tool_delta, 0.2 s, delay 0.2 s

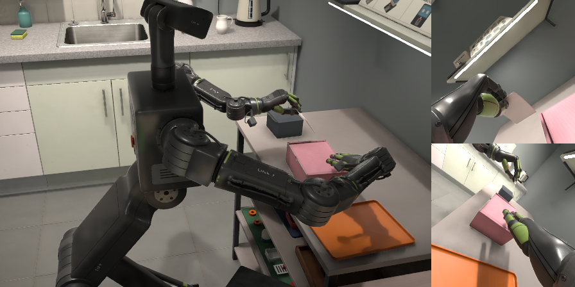R 413 813 1206, -3 97 23, -15 -23 96, 30, tips 56 104 74, 27 144 97, 4 153 102, -18 145 98, -40 122 85. L 301 708 1502, 82 54 18, -54 84 -5, 0, tips 15 -44 123, 21 -53 125, 4 -53 126, -12 -46 120, -27 -50 110. Base. Camera 897, 1 49 87, 100 -2 0

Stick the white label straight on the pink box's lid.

R500500500500500500501t500500500m500500500r500500500l500500500 L606493522500504506500t502477489i499515493m501510495r500501500l500500500 B500500500
